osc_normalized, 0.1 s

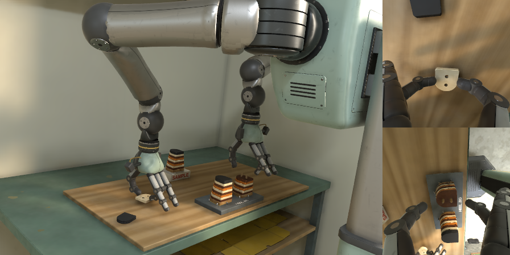R 346 -123 120, -2 -2 -100, -100 0 2, 73, tips 0 -46 144, 23 96 135, 0 44 145, -23 102 130. L 477 181 30, 0 -1 -100, 98 20 0, 35, tips 0 28 129, 23 -97 134, 0 -25 131, -23 -96 135. Base. Camera -311 822 444, 69 -70 -18, -70 -71 10

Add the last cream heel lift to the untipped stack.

[0.011, -0.079, 0.042, 0.000, 0.000, 0.000, -0.28, 0.000, 0.000, 0.000, 0.000, 0.000, 0.000, 0.000, 0.000, 0.000, 0.000, 0.007, -0.002, -0.013, -0.035, 0.096, -0.002, -0.001, 0.039, 0.68, 0.000, -0.006, 0.000, 0.000, 0.000, 0.007, 0.000, 0.006, -0.006, 0.000, 0.002, 0.006, 0.000, 0.000, 0.000]
